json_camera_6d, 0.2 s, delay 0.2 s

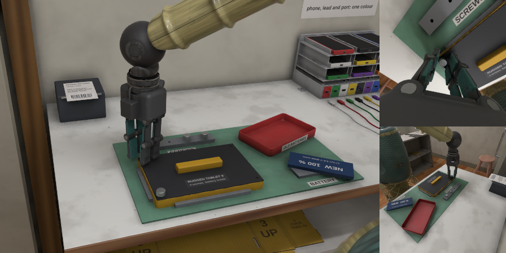R -99 50 877, -5 88 47, 79 32 -53, 24. Camera 513, 5 -88 -47
{"arm": {"position": [-0.099, 0.050, 0.877], "rotation": [0.616, -0.341, 0.710, 0.786, 0.324, -0.526], "gripper": 0.024}}

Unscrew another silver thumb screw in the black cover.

{"arm": {"position": [-0.098, 0.051, 0.877], "rotation": [0.902, -0.164, 0.400, 0.429, 0.443, -0.787], "gripper": 0.009}}
